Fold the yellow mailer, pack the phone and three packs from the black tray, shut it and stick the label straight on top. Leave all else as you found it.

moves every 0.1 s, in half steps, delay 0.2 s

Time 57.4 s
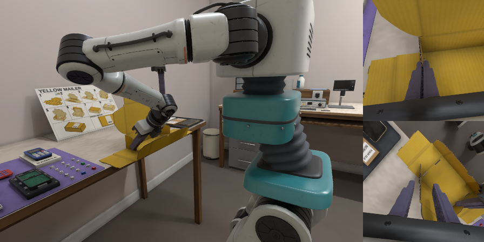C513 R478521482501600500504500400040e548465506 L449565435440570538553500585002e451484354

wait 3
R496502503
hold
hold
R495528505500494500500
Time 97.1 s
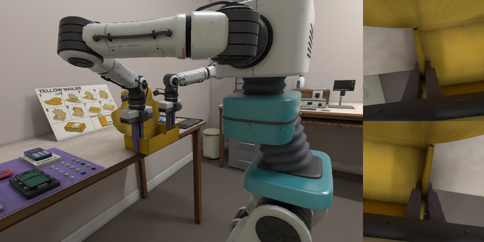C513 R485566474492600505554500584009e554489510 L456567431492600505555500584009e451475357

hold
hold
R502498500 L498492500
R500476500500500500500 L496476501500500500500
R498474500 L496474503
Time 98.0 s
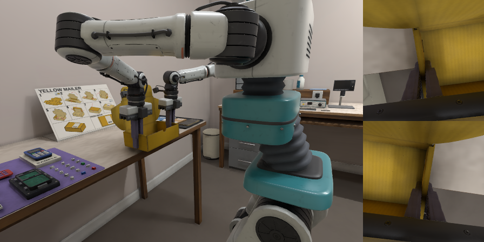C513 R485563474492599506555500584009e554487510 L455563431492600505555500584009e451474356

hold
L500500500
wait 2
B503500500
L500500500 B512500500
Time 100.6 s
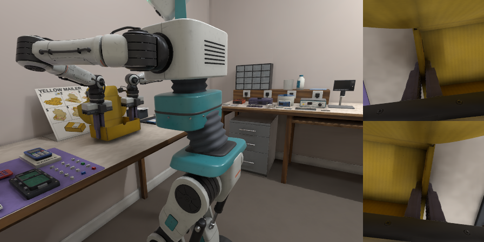C513 R430564514491600505554500584009e499487550 L400564470493600505554500584009e398475396

R500504500502500500500
hold
L500502498500500500500
hold
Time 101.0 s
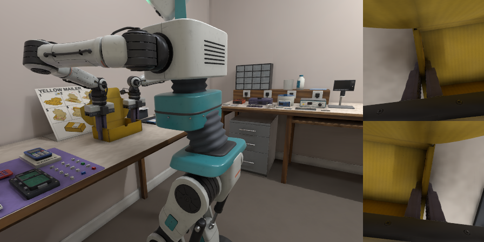C513 R431566516491599505555500584009e500488551 L401567473492600505555500583019e399476398

hold
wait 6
R500500498
hold
R500500500
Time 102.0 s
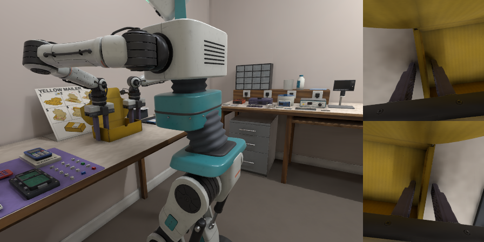C513 R431567516492599506555500584035e500488551 L401567472492600505555500583035e399476398

hold
R500490500 L502492500
R500446500 L502454500
R503402504500504500500 L500414498
R513394516498516498500 L494398491503494495500
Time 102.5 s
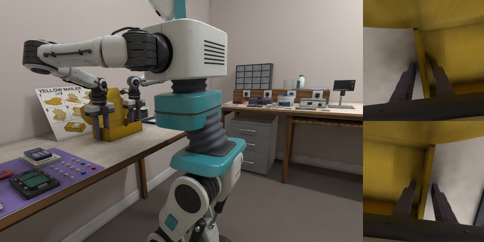C513 R431566516492599505555500584035e500488551 L401566472492600505555500583035e399476398

R529414531495530497500 L488406484506488491500
R540450547495546495500 L479434468511476483500
R549480557495556495500 L470462453515466476500
R555494560493560495500 L464478446519462474500e504508403
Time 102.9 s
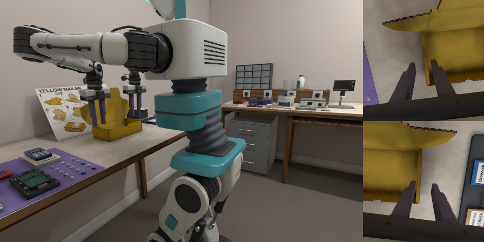C513 R434545519493600505565501576035e504479554 L399546470495600507551496586035e398467391

R561498557493560495540 L465484448521460473500
R574502552495560495540 L465482452519460472500
R587506543495560495540 L463484459516460470529
R601510532497556496540 L458486476516460470500
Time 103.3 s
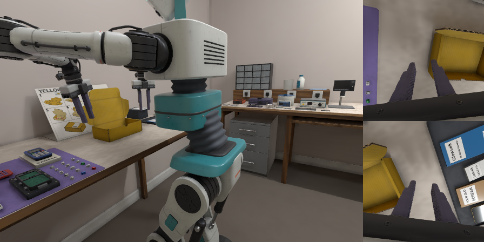C513 R446542532497600502592502540035e517478560 L392539460510597523523476594035e399469371

R615516521500552498533 L456486495514462469500
R621518512500550498500 L452488516510464467500
R622520507498546498500 L448490535507464464500
R620522508498544498500 L445490548506464462500
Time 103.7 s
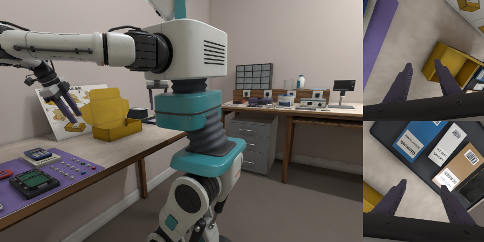C513 R468544540499600500600501497075e540479563 L383536454523589539486463592060e402473361

R622522505500544498500 L446490552507466464500
R622520505500546498500 L444492553505466464500
R613518505500542498500 L447492548505468466500
R568512502500526498500 L467494529504480479500
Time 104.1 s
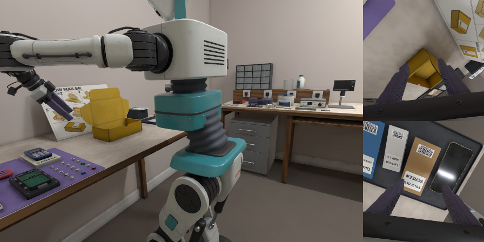C513 R496549541499600500593501462085e569479558 L371533463535578551452468582064e398477373

R521504502 L488498511501492494500
hold
R500500500
R500504500500498500494
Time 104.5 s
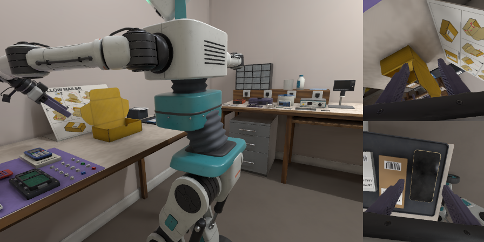C513 R511551542499600500583501444085e586476549 L364532470540570559435476572064e398480386

R502524500
R504548499
R502556500
R502554500
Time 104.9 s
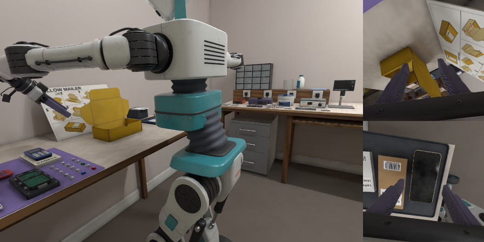C513 R512554542500600500583500444085e586476549 L364532470539571559435476572064e398480386

R502540500
R500522500500502500494
R498510502
hold
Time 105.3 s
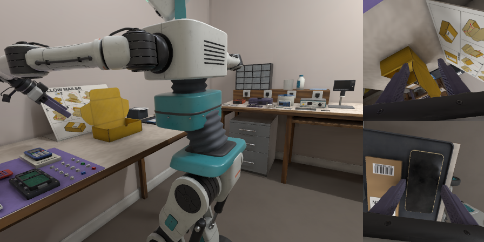C513 R512565542500600500583500444079e584477551 L364532470539571559435476572064e398480386

R496506503
R496506503
R498510502
R498512502500500500493
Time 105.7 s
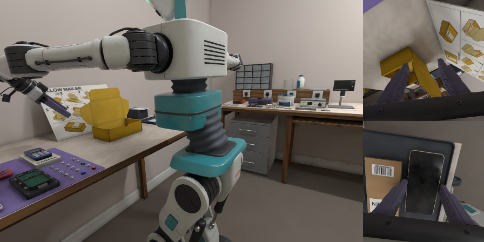C513 R512566542500600500583500444072e584477551 L364532470539571559435476572064e398480386

hold
R500512502498500498493
hold
hold
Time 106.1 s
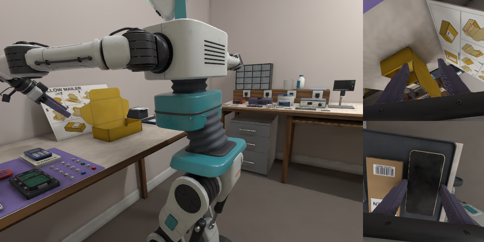C513 R511566542498600501583502444072e584477551 L364532470539571559435476572064e398480386

hold
hold
R502512500497500495493
hold
hold
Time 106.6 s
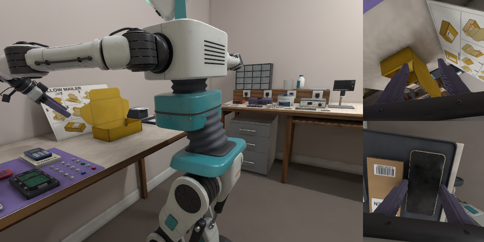C513 R511566542498600501583502444069e584477551 L364532470539571559435476572064e398480386

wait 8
R502512500497500496492
hold
hold
hold
hold
hold
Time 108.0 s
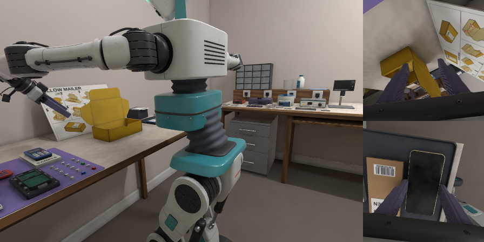C513 R511566542499600501583502444068e584477551 L364532470539571559435476572064e398480386

hold
R502512502497500496493
hold
hold
R502512500497500496500
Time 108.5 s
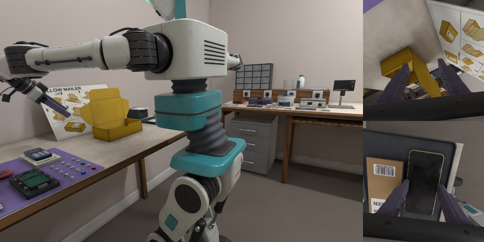C513 R511566542498600501583502444063e584477551 L364532470539571559435476572064e398480386

R502512500497500496493
hold
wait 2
R502512500497500496493
hold
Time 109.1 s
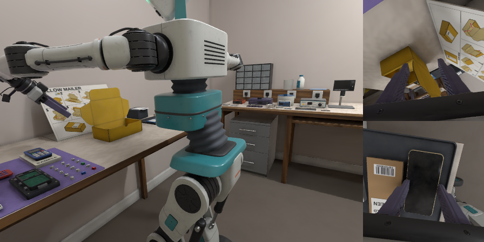C513 R511566542498600501583502444062e584477551 L364532470539571559435476572064e398480386

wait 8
R500512502497500496492
hold
hold
hold
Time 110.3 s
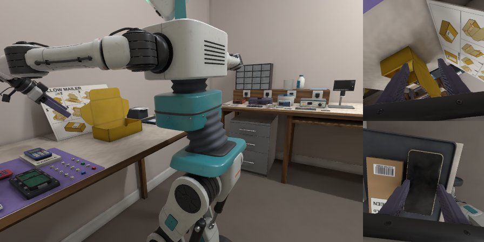C513 R511566542498600501583502444061e584477551 L364532470539571559435476572064e398480386

hold
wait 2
R502512500497500496493
hold
hold
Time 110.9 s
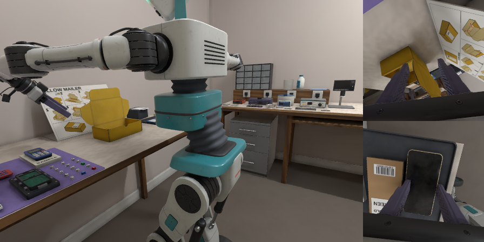C513 R511566542498600501583502444058e584477551 L364532470539571559435476572064e398480386

hold
hold
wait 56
R500502502500500500500
hold
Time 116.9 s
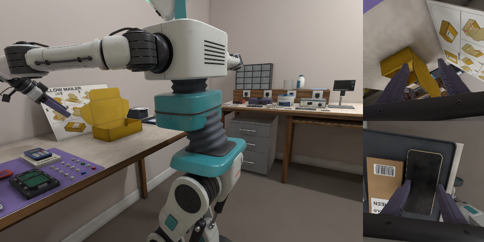C513 R511566542498600501583502444057e584477551 L364532470539571559435476572064e398480386

R498502500500500498493
hold
R500500500500500500493
R500500502500500500493
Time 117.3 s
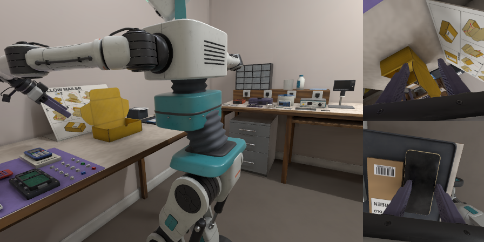C513 R511566542498600502583502444051e584477551 L364532470539571559435476572064e398480386

hold
R500500500500500500493
R500500500500500500523
R502504500
